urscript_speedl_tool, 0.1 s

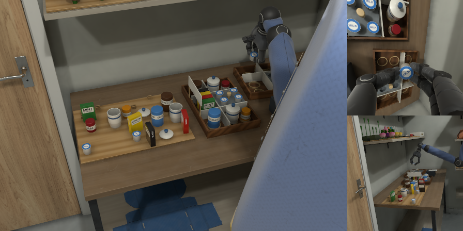R 344 824 1442, -3 89 46, -21 -45 87, 19, tips 0 -21 175, 15 20 178, -15 20 177. Base. Camera 1021, -1 63 78, 100 2 0

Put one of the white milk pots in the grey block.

speedl(in_tool([-0.216, 0.030, 0.092, 0.46, -0.03, 0.09]), a=5)
rq_move(248)
set_thumb([0.000, 0.000, 0.000])
set_index([0.000, 0.000, 0.000])
set_middle([0.000, 0.000, 0.000])
set_base([0.000, 0.000, 0.00])
